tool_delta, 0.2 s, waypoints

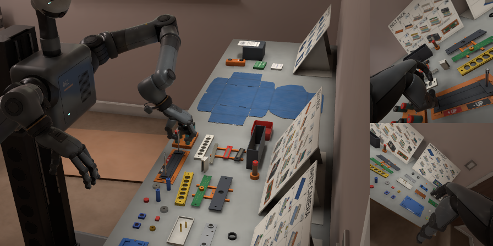R -302 680 1016, 0 100 0, 95 0 -31, 96, tips 17 -13 122, 29 106 123, 6 107 125, -18 107 121. L -36 863 1487, -1 100 -2, -100 -1 10, 11, tips 17 -27 108, 26 -65 109, 6 -44 74, -13 -40 66. Base. Camera 1789, -1 47 88, 100 3 0

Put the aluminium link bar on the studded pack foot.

R500500500 L482457498501499497499t501500500i500500500m500500501r500500500 B500500500
